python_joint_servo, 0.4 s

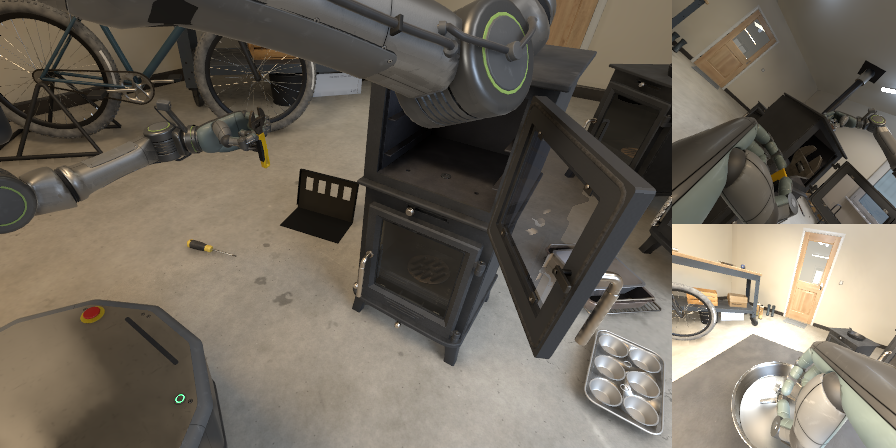R joints 55 36 66 53 -77 7, 863 -353 813, 10 39 -92, 99 8 14, 2, tips 21 40 128, 22 67 131, 8 53 75, -12 52 66, -27 50 60. L joints 6 -6 91 87 -52 -5, 581 -13 598, 0 -100 0, -98 0 -18, 4, tips 20 -38 129, 22 -67 130, 8 -53 74, -12 -52 66, -26 -50 60. Torso joints 461. Camera 55 -580 921, 66 46 -59, 59 -81 3
right.servo_j([0.968, 0.628, 1.153, 0.918, -1.347, 0.129])
right.gripper.move(0.002)
right.move_thumb(0.021, 0.040, 0.128)
right.move_index(0.022, 0.067, 0.131)
right.move_middle(0.008, 0.053, 0.075)
right.move_ring(-0.012, 0.052, 0.066)
right.move_little(-0.027, 0.050, 0.060)
left.servo_j([0.098, -0.113, 1.585, 1.512, -0.899, -0.095])
left.gripper.move(0.004)
left.move_thumb(0.020, -0.038, 0.129)
left.move_index(0.022, -0.067, 0.130)
left.move_middle(0.008, -0.053, 0.074)
left.move_ring(-0.012, -0.052, 0.066)
left.move_little(-0.026, -0.050, 0.060)
torso.move(0.461)

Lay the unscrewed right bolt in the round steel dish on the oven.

right.servo_j([0.956, 0.623, 1.152, 0.917, -1.334, 0.122])
right.gripper.move(0.000)
right.move_thumb(0.022, 0.049, 0.124)
right.move_index(0.023, 0.059, 0.126)
right.move_middle(0.008, 0.054, 0.074)
right.move_ring(-0.012, 0.051, 0.067)
right.move_little(-0.026, 0.050, 0.060)
left.servo_j([0.098, -0.113, 1.586, 1.511, -0.899, -0.094])
left.gripper.move(0.000)
left.move_thumb(0.023, -0.062, 0.115)
left.move_index(0.027, -0.044, 0.112)
left.move_middle(0.008, -0.053, 0.075)
left.move_little(-0.025, -0.049, 0.061)
